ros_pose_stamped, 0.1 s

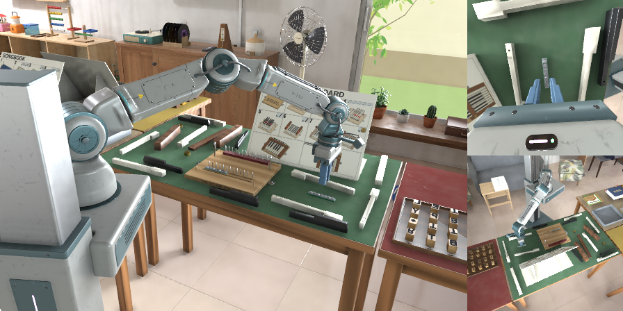R 354 -620 846, 0 0 -100, -89 45 1, 19. Base. Camera -738 -412 1431, 90 6 -43, 8 -100 2
pose: {position: {x: 0.3541, y: -0.6196, z: 0.8456}, orientation: {x: 0.525, y: -0.851, z: -0.002, w: 0.001}}
gripper: {position: 0.0188}
base: {forward: 0.0000, left: 0.0000, turn_left: 0.000}

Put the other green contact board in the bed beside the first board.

pose: {position: {x: 0.3528, y: -0.6191, z: 0.8214}, orientation: {x: 0.525, y: -0.851, z: -0.002, w: 0.001}}
gripper: {position: 0.0278}
